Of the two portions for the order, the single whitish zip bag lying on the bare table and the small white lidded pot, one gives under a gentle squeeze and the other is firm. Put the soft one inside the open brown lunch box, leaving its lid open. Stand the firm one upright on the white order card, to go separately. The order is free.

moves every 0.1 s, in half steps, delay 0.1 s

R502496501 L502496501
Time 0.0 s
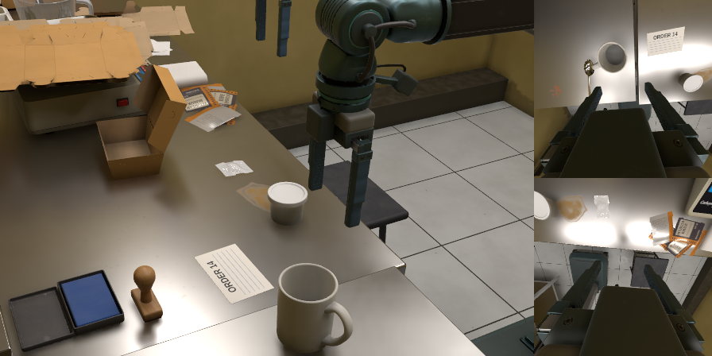C532 R503625571500600500456500590080e529562571 L521625435500600500456500590080e545562444

R498496493 L498496516499500502500
R492496480500498500500 L494496542498500506500
R483496469500496500500 L491496569497500508500
R480496461500496500494 L487496586495500509500
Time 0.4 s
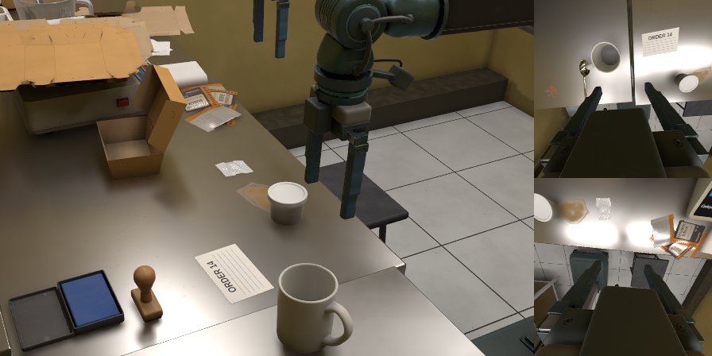C532 R502625568500600500455500589080e527562570 L520625441498600499456500590080e545562448

R477496456499496502500 L483496596494500511500
R477496456499496502500 L485494597496500511500
R477496456500496500500 L485494597497500509500
R477496456500496500500 L483494598497500509500
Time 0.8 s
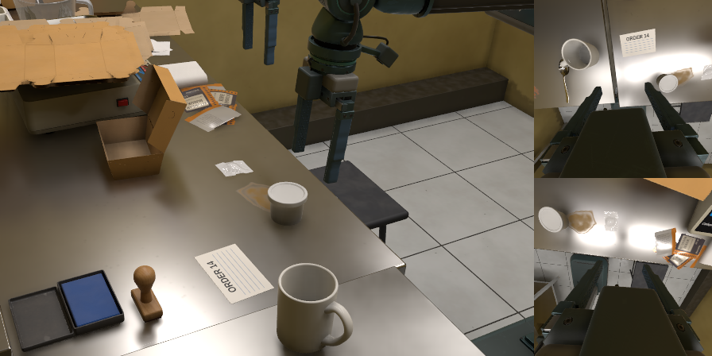C532 R496625559500600500452500588074e522562562 L516624462490599495456500590080e547562467

R477496456500496500500 L483494596496500511500
R477496456500496500500 L483492596494500511500
R477496456499496502500 L485492597494500511500
R477496456497496501500 L484492594497500509500
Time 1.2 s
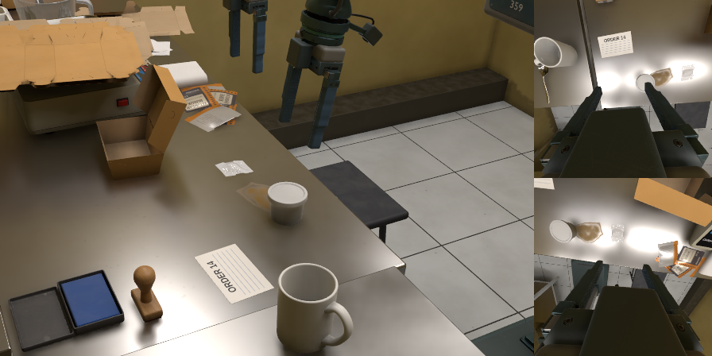C532 R490625549500600501449500586074e516562553 L512623484483598491456501590080e548562488

R480496461498496499500 L487492585497500509500
R487496472500498500500 L491492561497500508500
R494496481 L495494539
R499496491 L498496516
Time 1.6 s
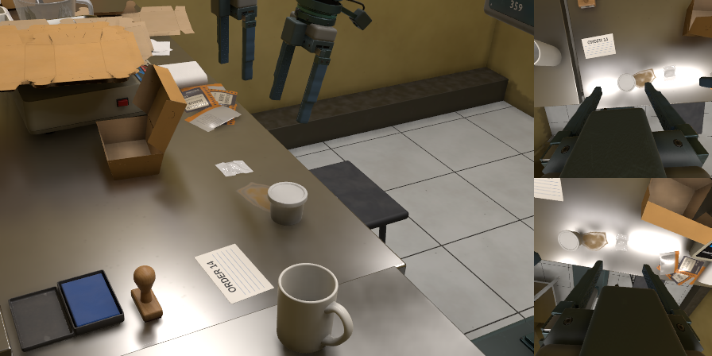C532 R486625541500600500447500585074e511562546 L509623500477597488455500590080e548562505

R501496498500498500500 L501496504
hold
R503496499
L504496499
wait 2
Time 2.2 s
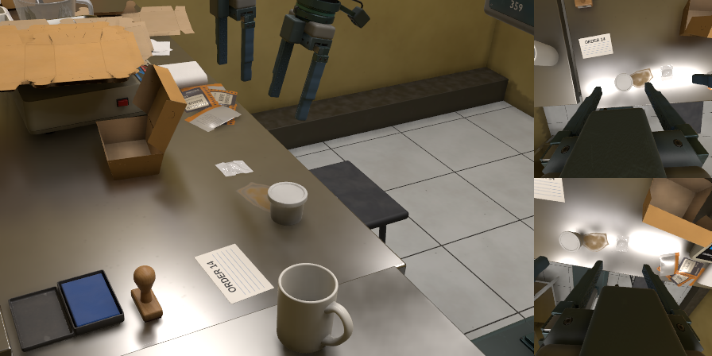C532 R486625541500600500447500585074e511562545 L508623502477597489455500590080e548562507

hold
R502504501e500508500 L503504499e500508500
R502518501e500520500 L503516499e500520500
R503532499e500534500 L503532499e500534500
R503542499e500542500 L503542499e498542499
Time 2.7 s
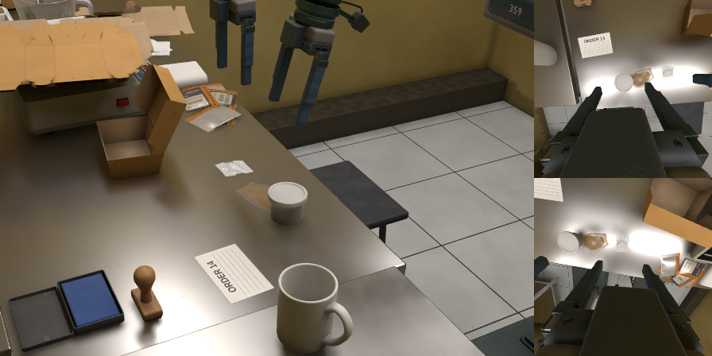C532 R486628541500600500447500585074e511564546 L509625502477597489455500590080e548564507

R503552499e500544500 L502552501e494544498
R502554501e500544500 L502552501e494544498
R502554501e500544500 L503554499e496544499
R503552499e500542500 L503550499499500504500e501542498
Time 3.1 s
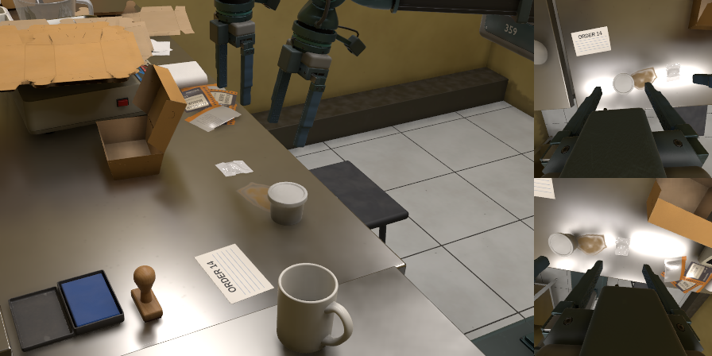C532 R486639541500600500447500585074e511576546 L508637502479597489455500590080e547576506

R504552499e500542500 L503550499e500542500
R504554499e502542501 L502552501e498542499
R502554501e500544500 L502552501e498544499
R500552500e500542500 L502550501e500542500
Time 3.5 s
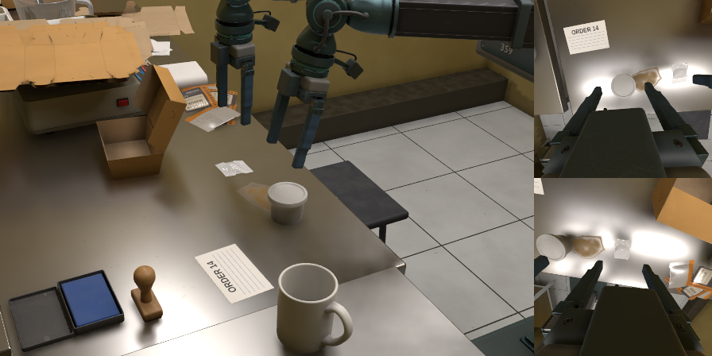C532 R486648541500600500447500585074e511583546 L508646502478597489455500590080e548583506

R503552499e500544500 L503550499e500544500
R503550499e500544500 L503548499e500544500
R503542499e500542500 L503542499e504542501
R502530501e500534500 L502530501e504534501
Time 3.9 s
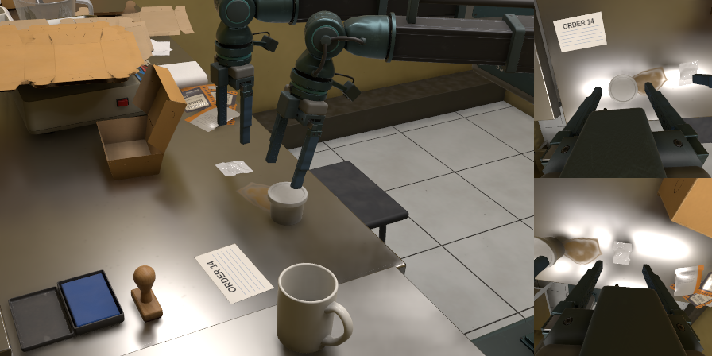C532 R486658541500600500447500585074e511593545 L508656501478597489455500590080e548593506

hold
hold
R503494499
hold
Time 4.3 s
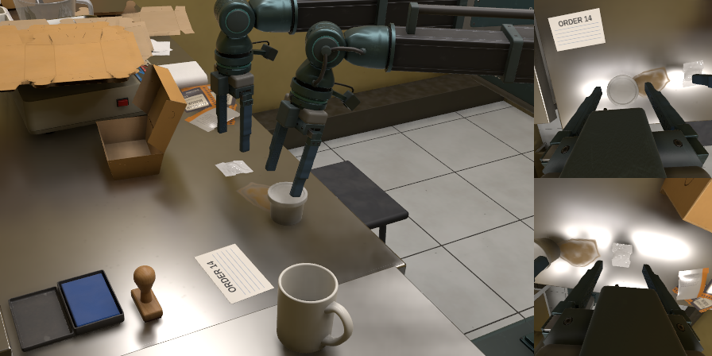C532 R486661541500600500447500585074e511598546 L508658502477597489455500590080e548598507

L503498499
hold
R503496497 L505496498
R505496493 L507496498
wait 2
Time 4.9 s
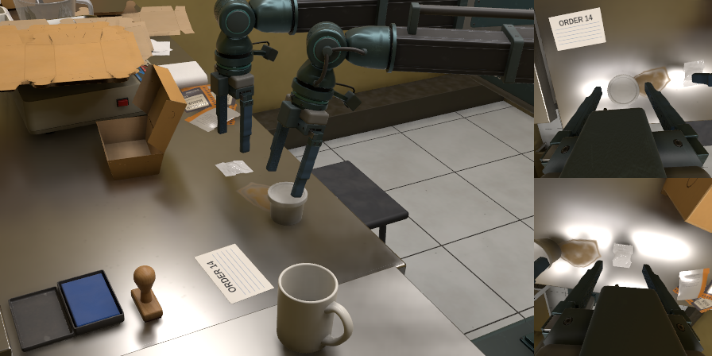C532 R486661540500600500447500585074e511598545 L509659501477597488455500590080e549598507

L503496499
hold
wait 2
R503500499 L503500499
R503512499e502516501 L503512499e498516499
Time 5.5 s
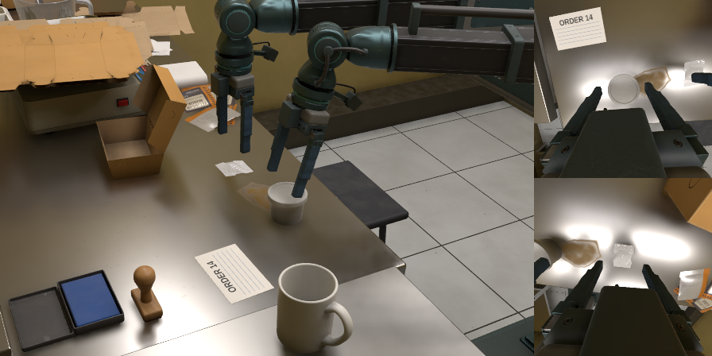C532 R486661540500600500447500585074e511598545 L509659501477597488455500590080e549598506

R503530499e502532501 L502530501e498532499
R502544501e502542501 L502544501e496542499
R502550501e502546501 L502550501e494546498
R502548501e502544501 L503548499e496544499
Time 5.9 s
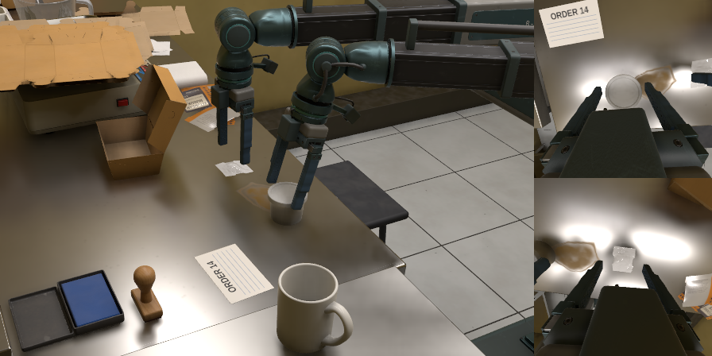C532 R486668540500600500447500585074e511604545 L509666501477597489455500590080e549604506

R503542499e502542501 L503542499e500542500
R503528499e502532501 L503528499e502532501
hold
L502496501
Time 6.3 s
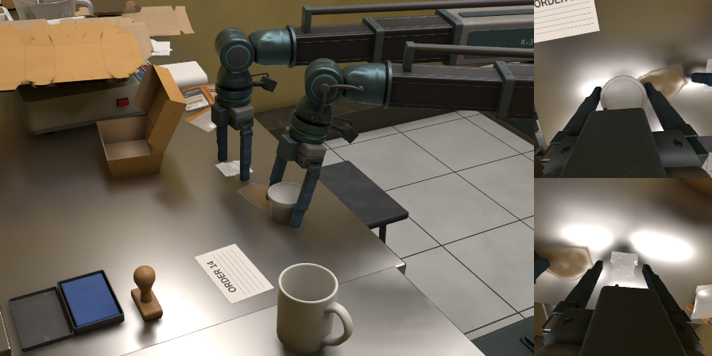C532 R486676540500600500447500585074e511613545 L509674501477597488455500590080e549613506

hold
hold
R502496501499500502460 L503496499500502500488
R502496501499500502460
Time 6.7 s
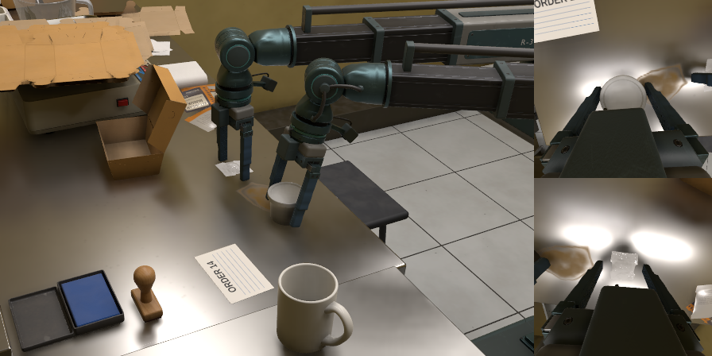C532 R486676540500600500447500585074e511613545 L509674501477597489456500590080e549613506

R503496499500500500460
R503496499500500500460
R502496501500500500463
R502496501
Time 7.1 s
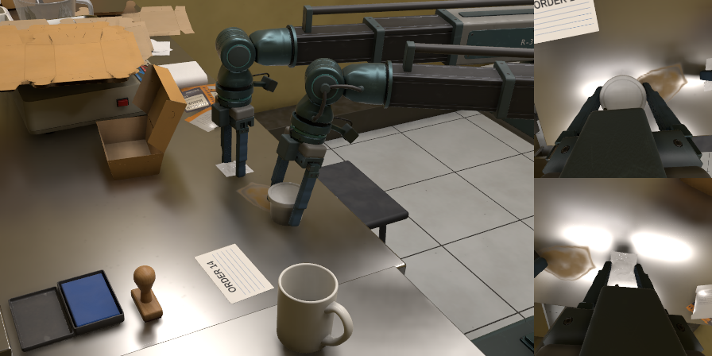C532 R486676540500600500447500585036e511613545 L509674501477597489456500590072e549613506

L502496501500498500495
hold
L502496501500500500500
hold
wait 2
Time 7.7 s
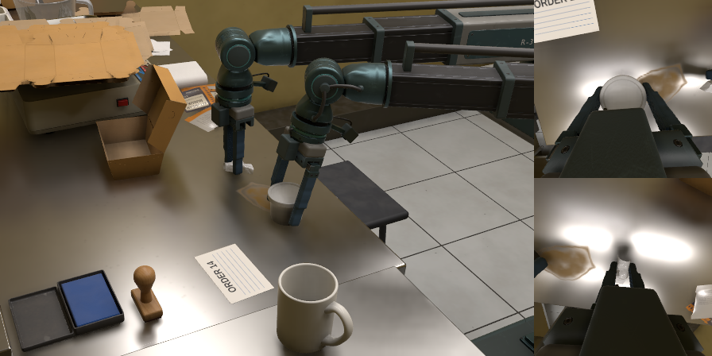C532 R486676540500600500447500585021e511613545 L509674501477597488456500590072e549613506

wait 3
R503488499e500492500 L503488499e499492497
R503476499e500478500 L503476499e499478497
R503460499e500466500 L503460499e500466500
R502448501e500458500 L502448501e502458501
R502440501e500456500 L502440501e506456502
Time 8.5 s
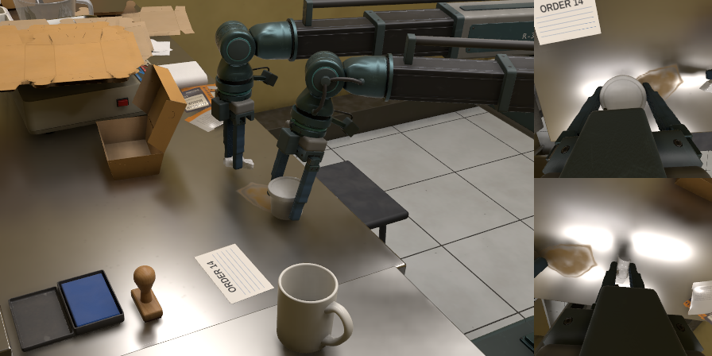C532 R486672540500600500447500585021e511609545 L509670501477597488456500590072e549609506

R502440501e500456500 L503440499e506456502
R503442499e500458500 L503442499e502458501
R503440499e500456500 L502442501e500456500
R503440499e500458500 L502442501e500458500
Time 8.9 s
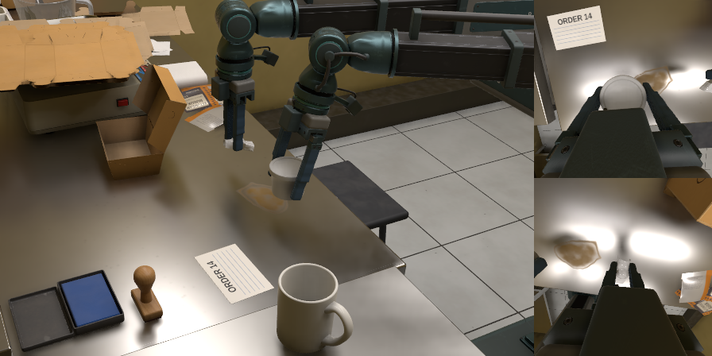C532 R486662540500600500447500585021e511599545 L509659501476596488456500590072e550599507

R502440501e500456500 L503442499e500456500
R502440501e500456500 L503442499e501456498
R502446501e500456500 L503448499e498456499
R503456499e500460500 L502458501e492460497
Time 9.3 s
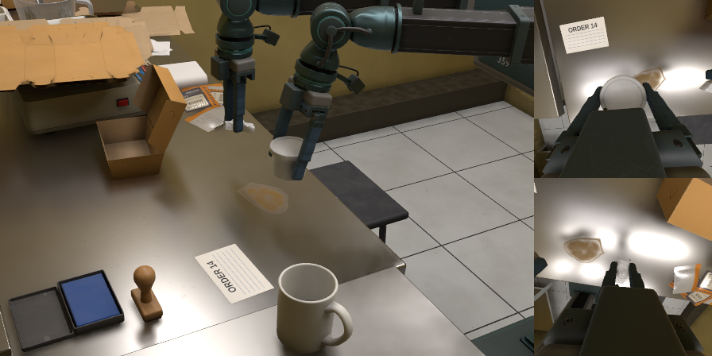C532 R486650540500600500447500585021e511586545 L509648501476596488456500590072e549586507

R503472499e500476500 L502474501e494476498
hold
hold
L503498499
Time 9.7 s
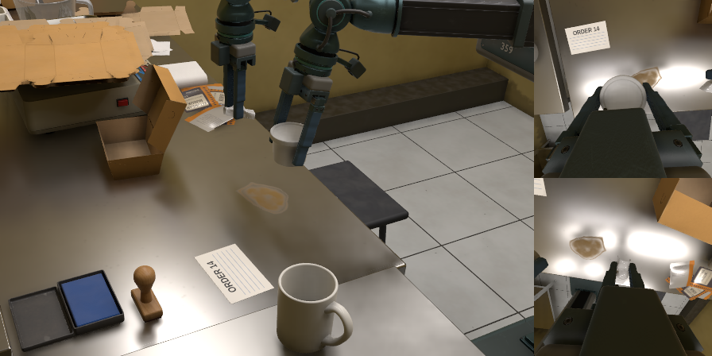C532 R486646540500600500447500585021e511583545 L509644501477597489456500590072e549583507

hold
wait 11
R489496490500510500500 L497496490
R475496481500522500500 L491496482
R464498470500530500500 L488498475
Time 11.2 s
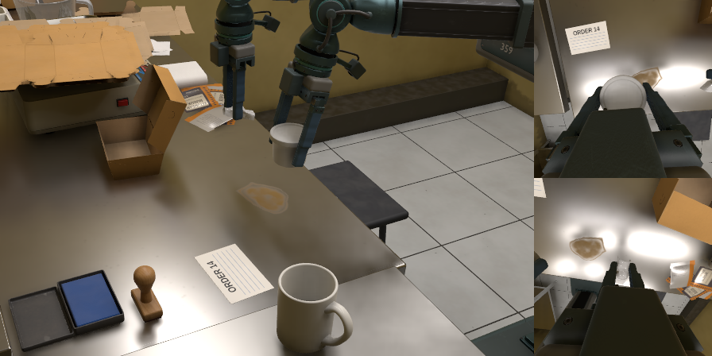C532 R484646538500600500451500587021e508583543 L508644500477597488456500590072e548583505

R459496465500534500500 L488498473
R458496462500536500500 L487496472
R459496460500536500500 L487496472
R459496460500536500500 L487496470
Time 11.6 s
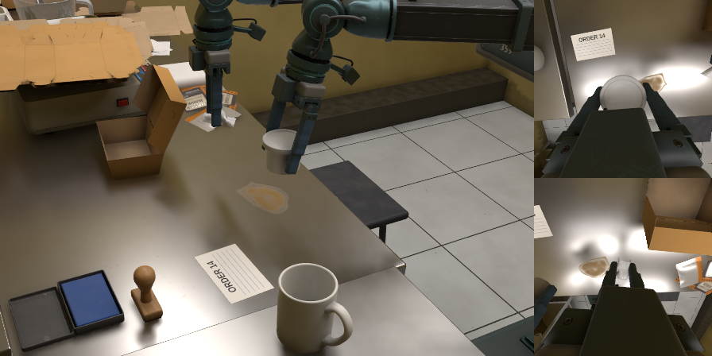C532 R476646532500600500472500596021e501583538 L505644495477597489456500590072e545583501

R459496460499536502500 L485496469
R458496462499536502500 L485496471
R456496463500536500500 L487496470
R454496467500536500500 L487496470
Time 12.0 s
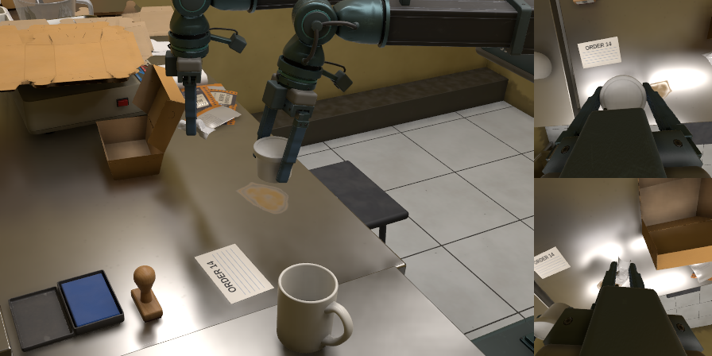C532 R466646523500600500500500600021e491583530 L502644488477597489456500590072e542583495

R453496471500536500500 L485496471
R450496478499536502500 L485496471
R447496488499536502500 L487496470
R448496503500536500500 L487496470
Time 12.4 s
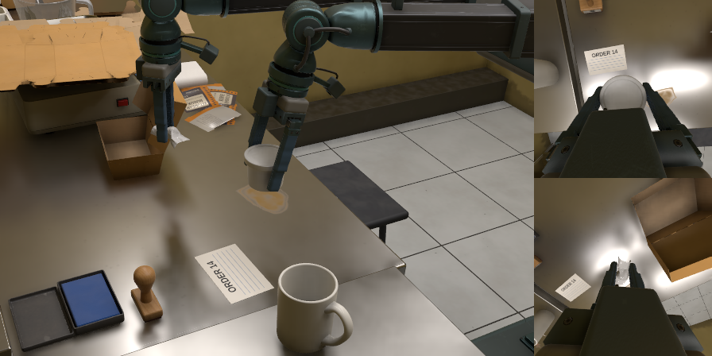C532 R454646517500600500531500595021e477583523 L498644481477597489456500590072e537583488

R451496519500536500500 L485496471
R458496534500536500500 L485496471
R465496545499536502500 L487496472
R472494550499534502500 L487494472
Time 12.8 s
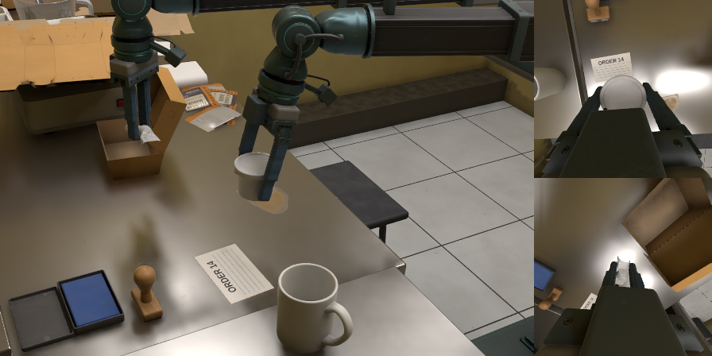C532 R444646521500600500553499585021e469583526 L494644475477597489456500590072e534583484

R477494553500536500500 L487494470
R481496553500536500500 L487496470
R483496553500536500500 L485496471
R487494555500534500500 L485496471
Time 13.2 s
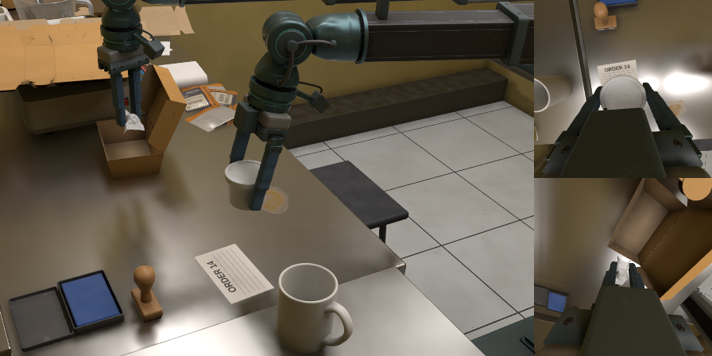C532 R438646532500600500574500567021e463583536 L491644469477597489456500590072e531583479

R489494555500534500500 L487494470
R492496546500528500500 L490496475
R495496532500520500500 L493496483
R498494518502512501500
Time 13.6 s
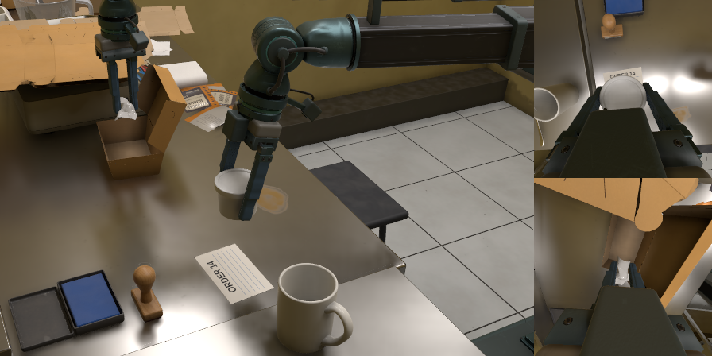C532 R435647544500600500589500546021e460583548 L487644463477597489456500590072e527583473

L501494496
hold
hold
hold
